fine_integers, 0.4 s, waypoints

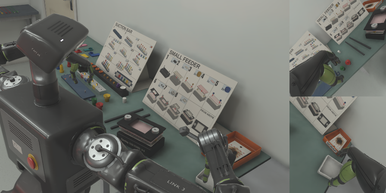R 407 -339 861, 1 0 -100, 100 1 1, 89, tips 15 -6 124, 24 99 125, 6 99 125, -10 40 66, -21 40 59. L 378 331 966, 0 1 -100, -90 43 0, 40, tips 15 -19 124, 24 -74 125, 7 -74 125, -10 -40 66, -21 -39 60. Base. Camera -315 -624 1563, 66 56 -50, 67 -74 5
40652,-33924,86117,22065,22321,78,8940,1457,-552,12412,2404,9901,12531,602,9874,12508,-1001,4004,6575,-2119,3951,5908,37762,33061,96594,-16792,26517,69,4038,1457,-1903,12408,2391,-7447,12541,652,-7435,12471,-999,-3989,6624,-2105,-3875,5991,0,0,0

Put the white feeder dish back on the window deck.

40740,-34073,86005,22033,22349,103,8908,1463,-545,12415,2397,9825,12522,594,9858,12481,-1007,4003,6564,-2090,3954,5911,37856,33085,96537,-16792,26518,71,4029,1475,-1916,12409,2420,-7482,12519,654,-7423,12471,-1003,-3997,6619,-2077,-3866,5998,-2,-17,-4
